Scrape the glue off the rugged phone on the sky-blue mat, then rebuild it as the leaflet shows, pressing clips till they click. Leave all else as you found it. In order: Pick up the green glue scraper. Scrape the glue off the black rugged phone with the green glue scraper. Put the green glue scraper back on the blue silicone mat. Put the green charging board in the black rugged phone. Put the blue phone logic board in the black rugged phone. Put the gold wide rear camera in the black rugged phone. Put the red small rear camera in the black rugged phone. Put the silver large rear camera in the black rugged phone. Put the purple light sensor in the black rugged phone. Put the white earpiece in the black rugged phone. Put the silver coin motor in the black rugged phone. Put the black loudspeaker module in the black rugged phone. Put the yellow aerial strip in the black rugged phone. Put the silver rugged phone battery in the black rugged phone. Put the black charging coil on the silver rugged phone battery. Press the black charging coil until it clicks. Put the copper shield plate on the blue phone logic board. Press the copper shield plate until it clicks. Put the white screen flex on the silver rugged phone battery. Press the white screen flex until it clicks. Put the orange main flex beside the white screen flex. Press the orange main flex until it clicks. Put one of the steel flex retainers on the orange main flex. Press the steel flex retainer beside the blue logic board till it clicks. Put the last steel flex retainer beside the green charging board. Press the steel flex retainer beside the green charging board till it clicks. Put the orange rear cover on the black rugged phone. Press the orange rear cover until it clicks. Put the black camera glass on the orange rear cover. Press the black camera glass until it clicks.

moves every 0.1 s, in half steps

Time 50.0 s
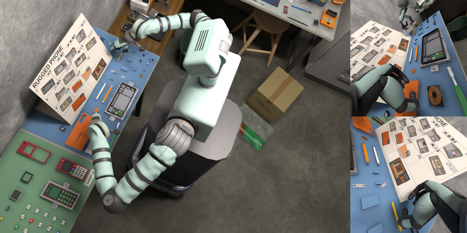C567 R490860476500600499401500487014t514521590i514558592m505536562e583818505 L471860378500600500529500404014t514479591i514442592m505464562e495804286

R487498597502560499500
R466502589503554501500
R446508578503548501500
R429520561502540499500
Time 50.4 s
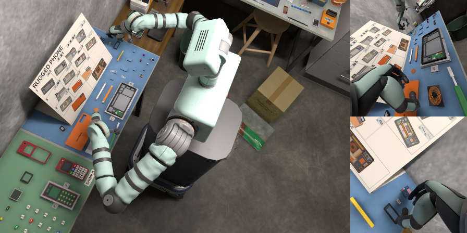C567 R482862498500600500405500531013t514521590i514557592m505536562e579819503 L471860379500600500529500404014t514479591i514442592m505464562e495804286

R416528547502534499500
R417534536503528501500
R425534528501522502500
R445526519501516502500
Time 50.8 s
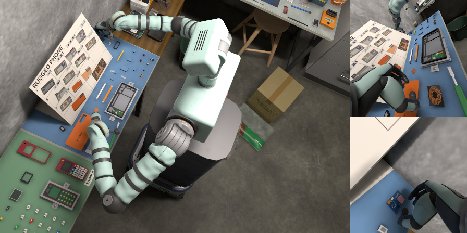C567 R465870506500600499413501550013t514521590i514557592m505536562e562820496 L471860378501600500529500404014t514479591i514442592m505464562e495804286

R465516511503510501500
R484506503
R496500500
hold
hold
